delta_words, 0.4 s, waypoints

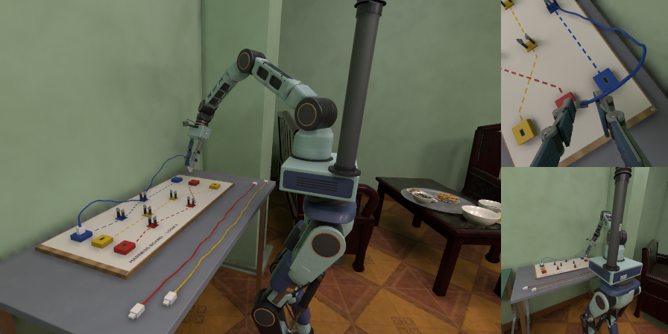R -279 344 1180, -24 90 -38, -81 3 59, 32. Base. Camera 456, 1 29 96, 100 -4 0

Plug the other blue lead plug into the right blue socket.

R left 6 up 18 near 56 tipnear 2 cw 24 tipright 6 B500500500
